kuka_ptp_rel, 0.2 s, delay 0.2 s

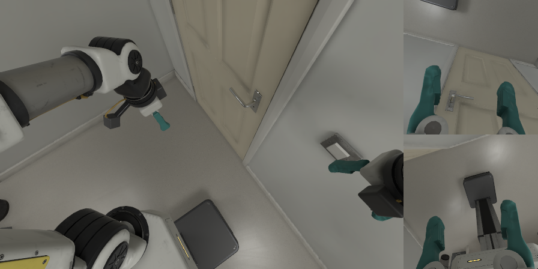R joints 18 48 74 74 135 -90 -130, 490 12 1395, 0 0 -100, 0 -100 0, 72. L joints 37 -3 -7 128 0 54 -44, 277 385 1316, 0 0 -100, 0 100 0, 72. Torso joints 942. Camera 296 115 1730, 10 34 -93, 83 -54 -11

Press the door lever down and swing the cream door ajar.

R: PTP_REL {A1 -0.10, A2 0.06, A3 -0.05, A4 -0.12, A5 -0.04, A6 -0.04, A7 -0.02}
L: PTP_REL {A1 -0.22, A2 1.74, A3 0.12, A4 -0.90, A5 -0.39, A6 -2.10, A7 -1.44}
